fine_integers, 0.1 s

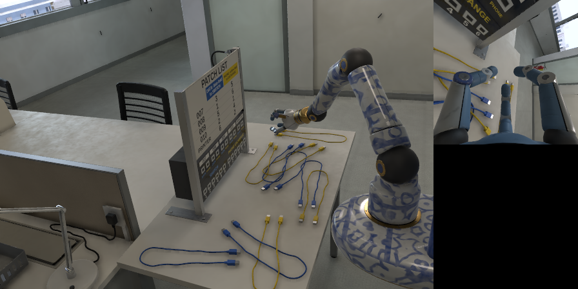R 561 -444 160, 80 -38 -46, -17 -88 44, 34, tips 0 -25 147, 21 13 146, -22 13 146. Base. Camera 64 1072 938, 41 -78 -47, -91 -41 -12
56126,-44421,16033,23331,804,12667,3408,0,-2521,14685,2119,1264,14624,-2186,1260,14631,0,0,0

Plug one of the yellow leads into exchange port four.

56702,-44445,15029,22352,-2287,11492,3442,0,-2528,14685,2189,1300,14638,-2208,1267,14639,1,-9,-2
